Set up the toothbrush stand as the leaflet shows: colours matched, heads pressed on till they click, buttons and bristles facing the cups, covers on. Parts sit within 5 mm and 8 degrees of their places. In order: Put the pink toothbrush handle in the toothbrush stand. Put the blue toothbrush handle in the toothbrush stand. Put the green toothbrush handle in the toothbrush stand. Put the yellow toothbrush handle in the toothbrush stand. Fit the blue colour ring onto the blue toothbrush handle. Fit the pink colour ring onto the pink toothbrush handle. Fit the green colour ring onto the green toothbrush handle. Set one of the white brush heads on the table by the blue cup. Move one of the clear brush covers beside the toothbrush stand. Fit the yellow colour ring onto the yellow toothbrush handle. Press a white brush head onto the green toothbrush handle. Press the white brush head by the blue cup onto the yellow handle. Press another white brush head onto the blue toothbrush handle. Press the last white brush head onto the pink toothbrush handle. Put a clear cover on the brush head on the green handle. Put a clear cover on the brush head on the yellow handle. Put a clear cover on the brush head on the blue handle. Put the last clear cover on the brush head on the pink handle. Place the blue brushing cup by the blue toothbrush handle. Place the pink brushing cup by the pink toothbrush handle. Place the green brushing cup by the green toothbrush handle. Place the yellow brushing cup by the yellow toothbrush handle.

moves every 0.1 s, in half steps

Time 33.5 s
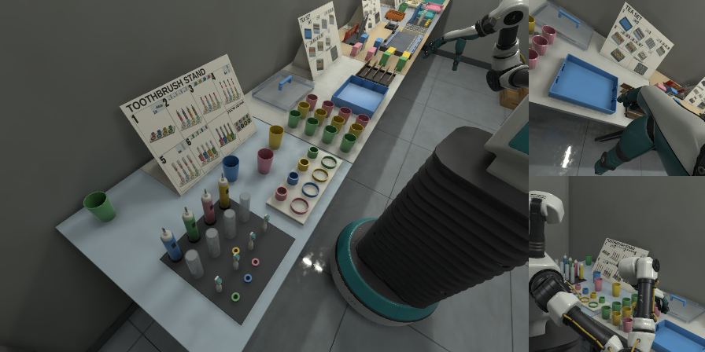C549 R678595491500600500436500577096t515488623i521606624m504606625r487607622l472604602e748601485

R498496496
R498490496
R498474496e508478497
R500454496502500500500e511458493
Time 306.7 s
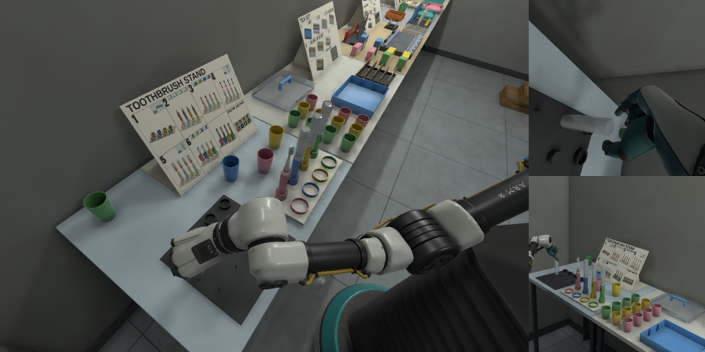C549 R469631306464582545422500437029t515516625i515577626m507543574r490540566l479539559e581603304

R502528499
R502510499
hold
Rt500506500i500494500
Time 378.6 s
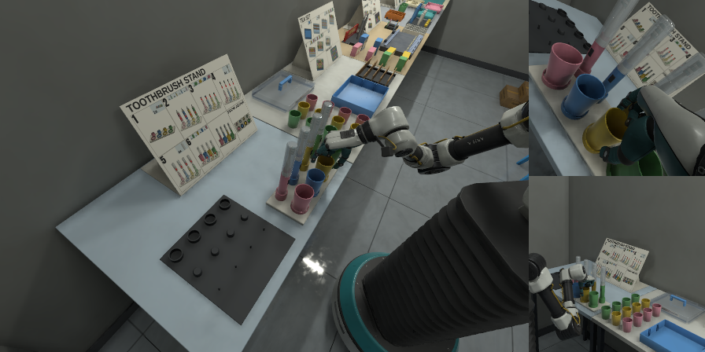C549 R559640391481598502402481510043t515507624i515587625m506543573r490540563l479538557e658642403

R505446496r500500502l501499502
R508432489m500500501r500500502l500500501
R517420476r500500502l500501501
R527414465
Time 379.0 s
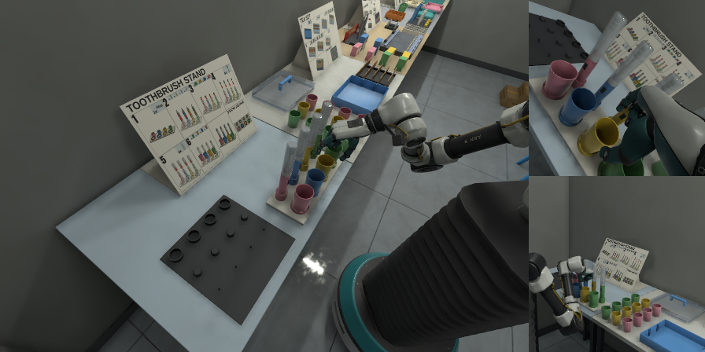C549 R561630389481598502402481510043t515507624i515587625m506543574r490540565l479538558e651640403

R532426460l500501501
R529444464
R517470476l500500501
hold
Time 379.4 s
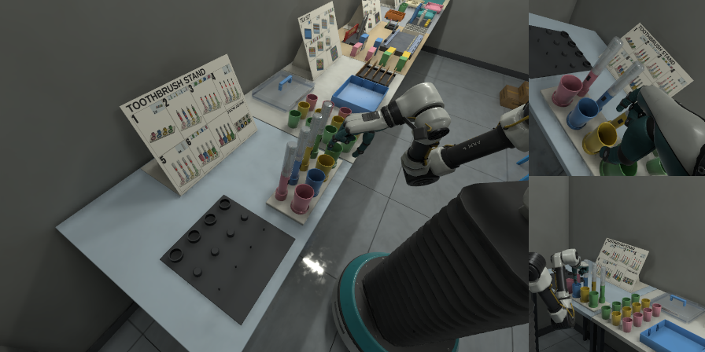C549 R566619383481598502402481510043t515507624i515587625m506543574r490540566l478539559e641642390

hold
hold
hold
R503496496
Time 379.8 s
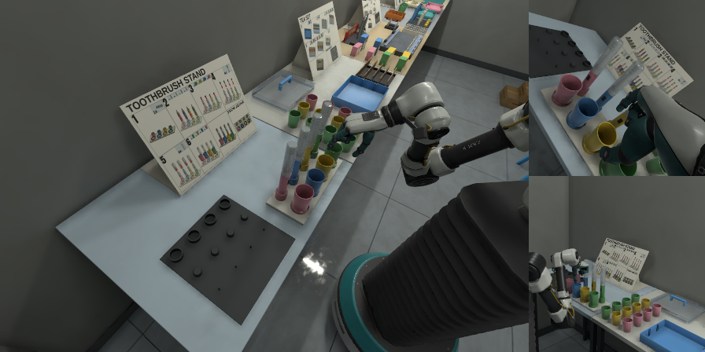C549 R566619383481598502402481510043t515507624i515587625m506543574r490540566l478539560e641642389

hold
hold
hold
hold
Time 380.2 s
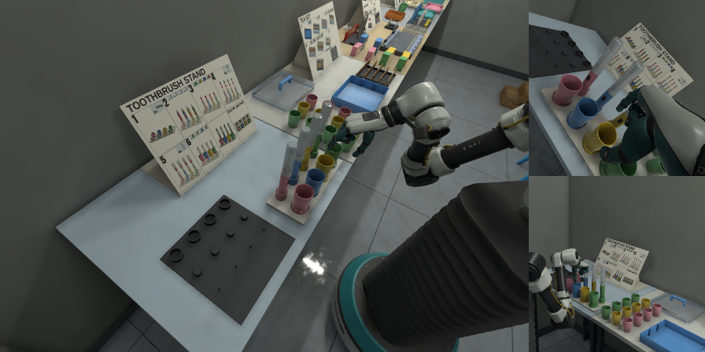C549 R566619383481598502402481510043t515507624i515587625m506543574r490540566l478539560e641642389

hold
hold
hold
hold
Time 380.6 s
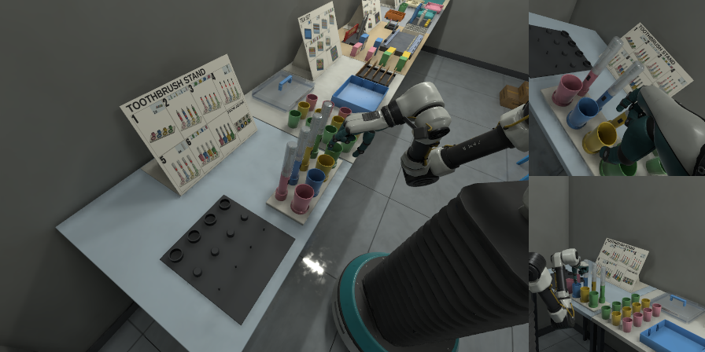C549 R566619383481598502402481510043t515507624i515587625m506543574r490540566l478539560e641642389

done
